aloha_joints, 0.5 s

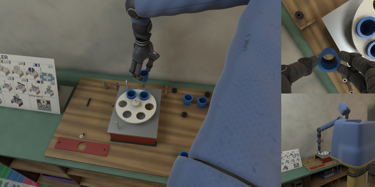R joints 107 28 -125 94 -63 13 15, 825 -175 188, 1 0 -100, -76 65 0, 37, tips 0 -30 176, 15 30 178, -15 29 177. Torso joints 839. Camera 141 -215 907, 61 6 -79, 4 -100 -4
[1.872, 0.487, -2.177, 1.641, -1.092, 0.223, 0.262, 0.25, 0.000, -0.030, 0.176, 0.015, 0.030, 0.178, -0.015, 0.029, 0.177, 0.839]

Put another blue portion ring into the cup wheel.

[1.957, 0.476, -2.157, 1.880, -1.090, 0.208, 0.099, 0.15, 0.000, -0.016, 0.172, 0.015, 0.017, 0.175, -0.015, 0.018, 0.174, 0.839]
